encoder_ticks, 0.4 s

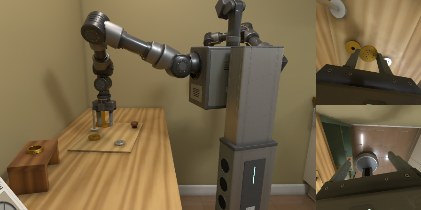R joints 121 13 -123 76 -72 35 150, 607 -182 1081, 0 0 -100, 0 -100 0, 110. L joints -2 117 -40 123 -42 4 87, 259 581 913, 0 0 -100, -46 -89 0, 51. Torso joints 729. Base. Camera -898 639 1283, 93 -27 -23, -28 -96 0
3424,2192,645,2914,1224,2450,3755,110,2030,3380,1598,3448,1573,2088,3043,51,729,0,0,2048

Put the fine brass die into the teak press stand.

3425,2191,645,2914,1223,2450,3755,110,2166,3470,1322,3390,1684,2178,3029,41,728,0,0,2048
